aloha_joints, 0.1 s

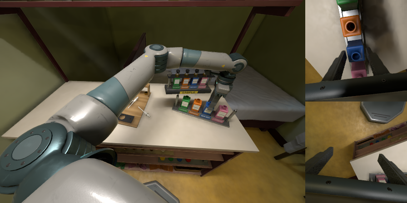R joints 117 58 -92 127 -65 98 -109, 439 -284 258, 0 0 -100, 0 100 0, 128. L joints 96 10 -95 75 -84 87 165, 678 -5 106, 0 1 -100, 98 18 1, 57. Torso joints 686. Base. Head 34 44. Camera 125 44 555, 59 40 -70, 56 -83 0
[1.670, 0.179, -1.664, 1.307, -1.466, 1.523, 2.873, 0.44, 2.049, 1.013, -1.601, 2.221, -1.141, 1.713, -1.906, 1.00, 0.686, 0.000, 0.000, 0.000, 0.594, 0.769]

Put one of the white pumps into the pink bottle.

[1.715, 0.300, -1.627, 1.419, -1.424, 1.568, 2.721, 0.44, 2.050, 1.011, -1.600, 2.222, -1.140, 1.712, -1.903, 1.00, 0.686, 0.000, 0.000, 0.000, 0.593, 0.769]
